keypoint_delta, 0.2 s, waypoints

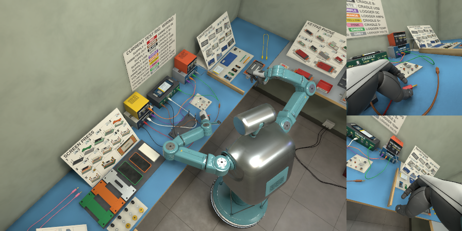R 541 1250 1043, -3 100 -2, -49 1 87, 11, tips 15 29 124, 15 65 125, 6 44 74. L 236 1455 912, 37 80 46, 51 24 -83, 10, tips 15 -29 124, 15 -65 126, 7 -43 75. Base. Camera 1474, -1 85 53, 100 1 0

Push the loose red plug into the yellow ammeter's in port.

R500500500498500504502500496t500500500i500500500m500500500 L499503499496497506504501494t500495500i500505500m500500500 B500500500
